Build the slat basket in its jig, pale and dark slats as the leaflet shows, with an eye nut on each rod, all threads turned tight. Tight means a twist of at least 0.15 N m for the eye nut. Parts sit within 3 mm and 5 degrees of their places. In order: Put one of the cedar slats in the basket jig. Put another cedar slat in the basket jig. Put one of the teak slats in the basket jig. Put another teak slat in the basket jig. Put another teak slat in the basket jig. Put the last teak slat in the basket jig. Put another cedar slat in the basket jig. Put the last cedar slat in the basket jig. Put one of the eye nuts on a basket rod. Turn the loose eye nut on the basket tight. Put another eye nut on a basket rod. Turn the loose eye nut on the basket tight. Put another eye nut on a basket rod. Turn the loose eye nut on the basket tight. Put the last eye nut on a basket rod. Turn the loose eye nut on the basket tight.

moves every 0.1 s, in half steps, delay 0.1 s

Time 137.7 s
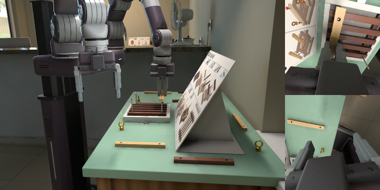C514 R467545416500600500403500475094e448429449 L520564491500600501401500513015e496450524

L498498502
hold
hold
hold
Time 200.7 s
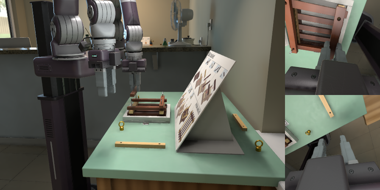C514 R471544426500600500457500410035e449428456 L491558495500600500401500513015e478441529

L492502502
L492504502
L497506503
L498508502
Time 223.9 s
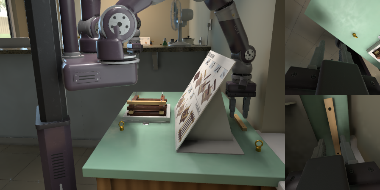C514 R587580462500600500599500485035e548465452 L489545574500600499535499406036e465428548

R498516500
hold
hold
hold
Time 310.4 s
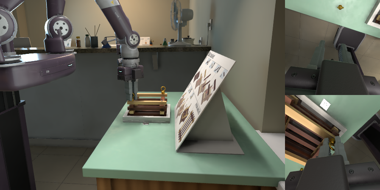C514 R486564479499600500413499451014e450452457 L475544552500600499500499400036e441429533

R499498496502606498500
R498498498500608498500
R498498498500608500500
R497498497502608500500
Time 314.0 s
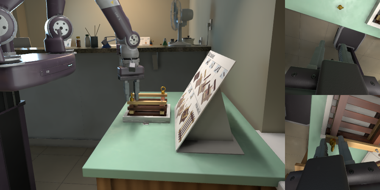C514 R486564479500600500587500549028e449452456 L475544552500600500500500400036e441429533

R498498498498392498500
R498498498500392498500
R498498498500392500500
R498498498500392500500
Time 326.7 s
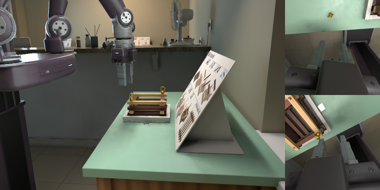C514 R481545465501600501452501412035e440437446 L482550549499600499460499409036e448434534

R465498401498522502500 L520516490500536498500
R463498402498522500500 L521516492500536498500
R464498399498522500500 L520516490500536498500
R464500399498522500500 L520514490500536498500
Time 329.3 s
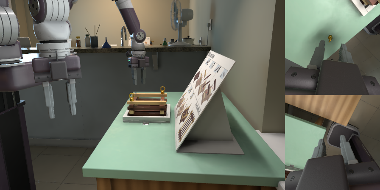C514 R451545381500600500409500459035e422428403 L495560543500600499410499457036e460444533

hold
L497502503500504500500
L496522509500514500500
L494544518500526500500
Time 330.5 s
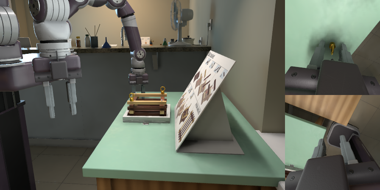C514 R451545381500600500409500459035e422428403 L494583548499600500401499486036e469462539

hold
L498498498500500498464
hold
hold
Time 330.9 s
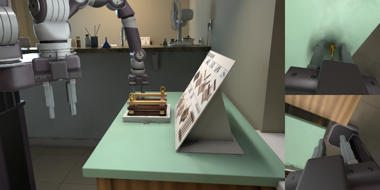C514 R451545381500600499409500459035e422428403 L494583548500600500401500486016e469461539

hold
L498494500
L498470500
L500442498500498500500
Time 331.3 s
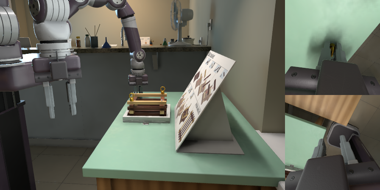C514 R451545381500600499409500459035e422428403 L494583548500600500401500486014e469461539

L498420492500490502500
L496410482500480502500
L496416460500472502500
L497432437500466500500
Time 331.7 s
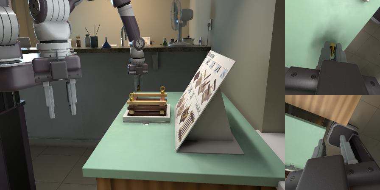C514 R451545381500600499409500459035e422428403 L494565545500600500403500475014e461445533

L497454419498466500500
L495474409498466502500
L495488407498468502500
L494496413498470500500
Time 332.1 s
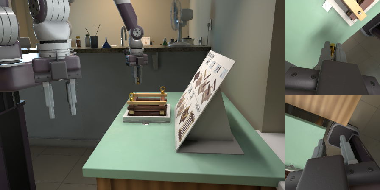C514 R451545381500600499409500459035e422428403 L493556527500600501413500451014e457439521

L494500424498474498500
L495500438498478498500
L494498452498484500500
L495498466498488500500
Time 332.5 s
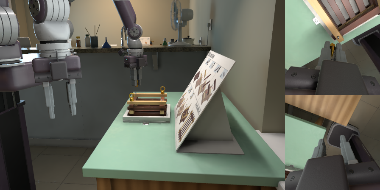C514 R451545381500600499409500459035e422428403 L492556513500600501422501437014e457439514

L496500482
hold
L498498500
hold
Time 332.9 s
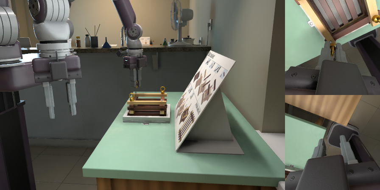C514 R451545381500600500409500459035e422428403 L492556508500600500426500433014e457439512

hold
L497502503
L497506505
L497506505
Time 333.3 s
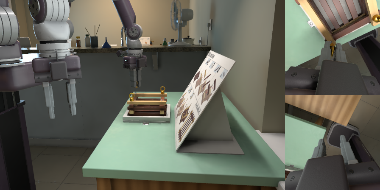C514 R451545381500600500409500459035e422428403 L492557508500600500426500433014e457439512

L495506505500498500500
L495506507
L495506507
L495506505
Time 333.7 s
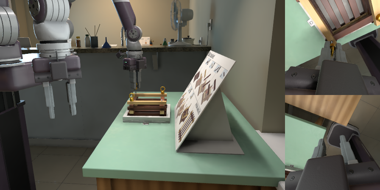C514 R451545381500600500409500459035e422428403 L491558509500600500427500432014e458440513

L495506505
L498506502
L502506500
L502506498
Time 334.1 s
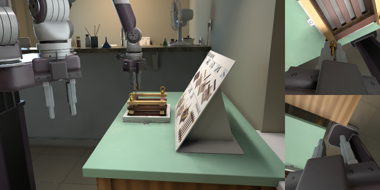C514 R451545381500600500409500459035e422428403 L491560510500600500427500432014e459441513

L502506498
L500506500
L498506500
L498506500
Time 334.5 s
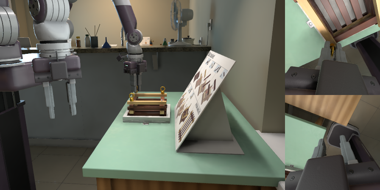C514 R451545381500600500409500459035e422428403 L492562509500600500426500432014e460443512

L498506500
L498506500
L498498500
hold
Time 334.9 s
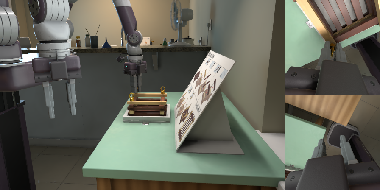C514 R451545381501600500409500459035e422428403 L492563510500600500426500432014e461443512

hold
hold
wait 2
L498498500500540500500
L498498500500582500500
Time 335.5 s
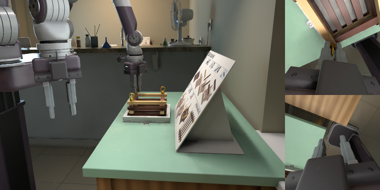C514 R451545381500600500409500459035e422428403 L492563510500600500419500442014e461443512

L498498500498594500500
L498498500498592500500
L498498500500592500500
L498498500500594500500
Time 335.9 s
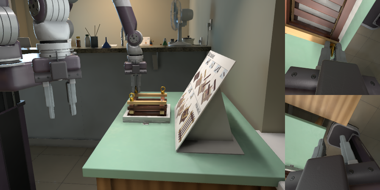C514 R451545381500600500409500459035e422428403 L492563510500600500401500510014e461443512

L498498500498594500500
L498498500498594500500
L498498500498594500500
L498498500500592500500
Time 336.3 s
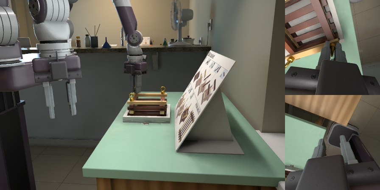C514 R451545381500600500409500459035e422428403 L492563510499600500433500574014e461443512

L498498500500594498500
L498498500498588500500
L498496500498554500500
hold
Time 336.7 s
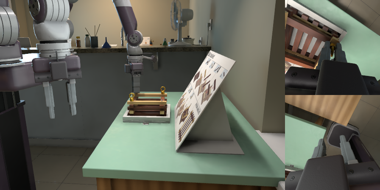C514 R451545381500600500409500459035e422428403 L492563510499600500485500599014e461443512

hold
L498498500
L498498500500500498514
hold
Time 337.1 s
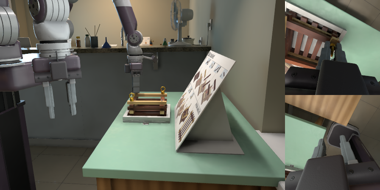C514 R451545381500600500409500459035e422428403 L492563510500600500486500599016e461443512

L498498500
hold
L498500500500494500500
L498500500500454500500
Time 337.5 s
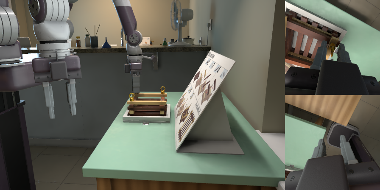C514 R451545381500600500409500459035e422428403 L492563510500600500486500599028e461443512

L498498500500412500500
L498498500500396500500
L498498500500392500500
L498498500500392500500
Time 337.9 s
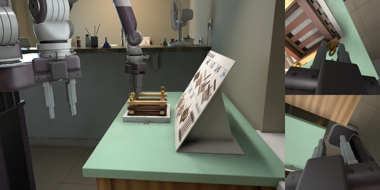C514 R451545381500600500409500459035e422428403 L492563509500600499421500562028e461443512

L498498502502394500500
L498500502502392502500
L498500500500390500500
L498498500500392500500
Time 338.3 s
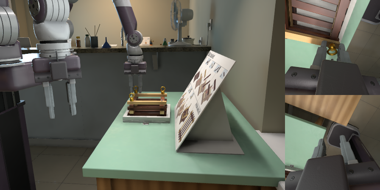C514 R451545381500600500409500459035e422428403 L492563510500600500401500483028e461443512

L498498500500392500500
L498498500500392500500
L498498500500392500500
L498498500502392500500
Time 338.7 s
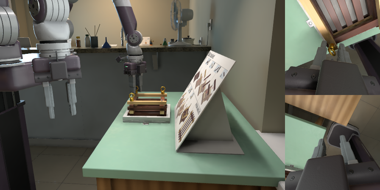C514 R451545381500600500409500459035e422428403 L492563510500600499446500416028e461443512

L498498500502392500500
L498498500500392500500
L498498500500392500500
L498498502500392500500
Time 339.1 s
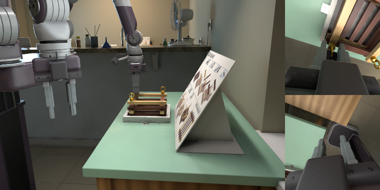C514 R451545381500600500409500459035e422428403 L492563509500600500526500403028e461443512

L498500500500392500500
L498500500500392500500
L498498500502392500500
L498498500502392500500
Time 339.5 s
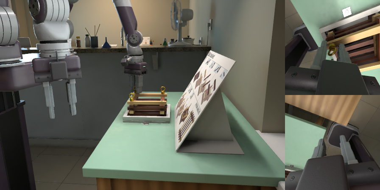C514 R451545381500600500409500459035e422428403 L492563509499600500589501455028e461443512

L498498500500394498500
L498498502500392498500
L498498502500392500500
L498498500500392500500
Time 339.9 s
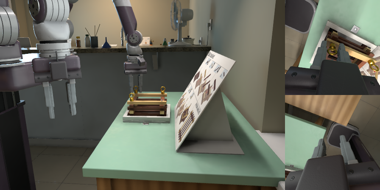C514 R451545381500600500409500459035e422428403 L492563510500600499593500536028e461443512

L498498500502392500500
L498498500502392500500
L498500500500400500500
L498500500500438500500
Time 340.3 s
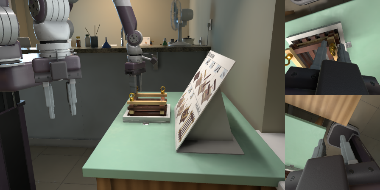C514 R451545381500600500409500459035e422428403 L492563510500600499538501592028e461443512

hold
hold
hold
L498498500500500500472
hold
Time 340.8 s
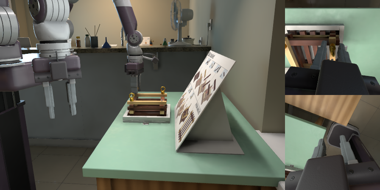C514 R451545381500600500409500459035e422428403 L492563509500600500530500595028e461443512

hold
hold
L498498500500526500500
L498498500500570500500
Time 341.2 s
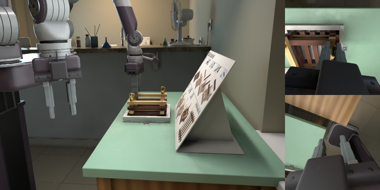C514 R451545381500600500409500459035e422428403 L492563510500600500533500594014e461443512

L498498500500598500500
L498498500498606500500
L498498500498608500500
L498498500498608500500
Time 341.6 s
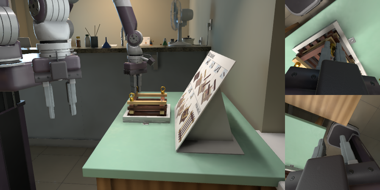C514 R451545381500600500409500459035e422428403 L492563510500600500588500548014e461443512

L498498500498608500500
L498498500498606500500
L498498500498608500500
L498498500500608500500
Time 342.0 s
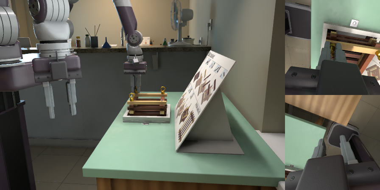C514 R451545381500600500409500459035e422428403 L492563510500600500597500478014e461443512

L498498500500608500500
L498498500498608500500
L498498500498608500500
L498498500500608500500
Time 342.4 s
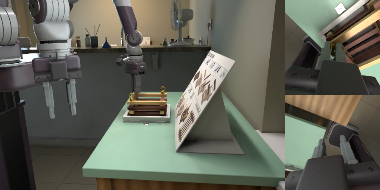C514 R451545381500600500409500459035e422428403 L492563510500600500539500408014e461443512

L498498500500606500500
L498498500498608500500
L498498500498608500500
L498498500498606500500
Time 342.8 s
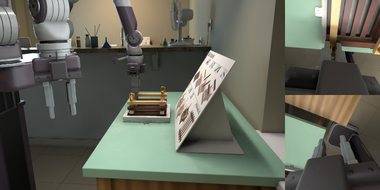C514 R451545381500600500409500459035e422428403 L492563510500600500458500409014e461443512

L498498500500608500500
L498498500500608500500
L498498500498606500500
L498498500498608500500
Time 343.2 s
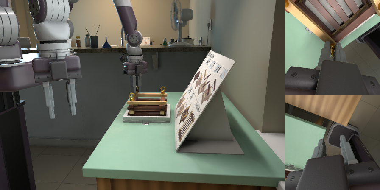C514 R451545381500600500409500459035e422428403 L492563510500600500408500460014e461443512

L498498500500608500500
L498498500500608500500
L498498500498608500500
L498498500498608500500
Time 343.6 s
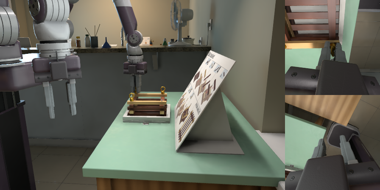C514 R451545381500600500409500459035e422428403 L492563510500600500414500550014e462443512

L498498500500608500500
L498498500500606498500
L498498500498582500500
L498498500498538500500
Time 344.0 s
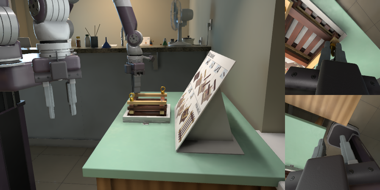C514 R451545381500600500409500459035e422428403 L492563510500600500476500597014e462443512

hold
hold
L498498500500500500515
hold
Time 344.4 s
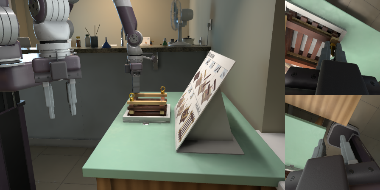C514 R451545381500600500409500459035e422428403 L492563510500600500485500599016e462443512

hold
hold
L498498500500492498500
L498498500500454500500
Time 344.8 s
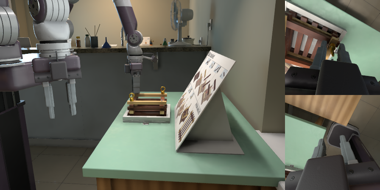C514 R451545381500600500409500459035e422428403 L492563510500600500483500598029e461443512

L498500500500414500500
L498500500500396500500
L498498500500392500500
L498498500502392500500
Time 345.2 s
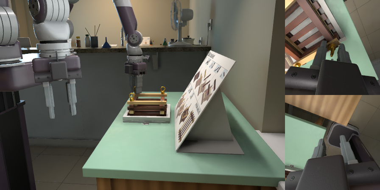C514 R451545381500600500409500459035e422428403 L492563509500600499421500561029e462443512

L498498500502392500500
L498498500500392500500
L498498502500392500500
L498498502500392500500
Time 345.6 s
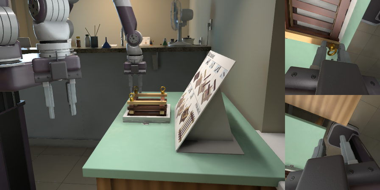C514 R451545381500600500409500459035e422428403 L492563510500600500402500482029e461443512

L498500500500392500500
L498500500502392500500
L498498500502392500500
L498498500500392500500
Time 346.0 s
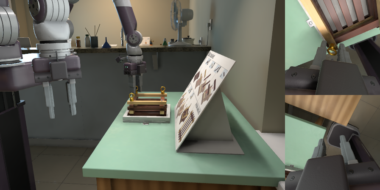C514 R451545381500600500409500459035e422428403 L492563510500600500447500415029e461443512

L498498500500392500500
L498498500500392500500
L498498500500392500500
L498498500500392500500
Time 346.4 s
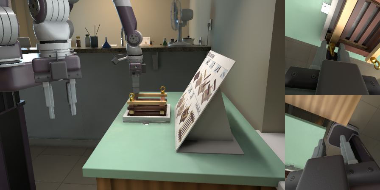C514 R451545381500600500409500459035e422428403 L492563509500600500528500404029e461443512

L498500500500394500500
L498500502500392500500
L498498502500392500500
L498498500502392500500
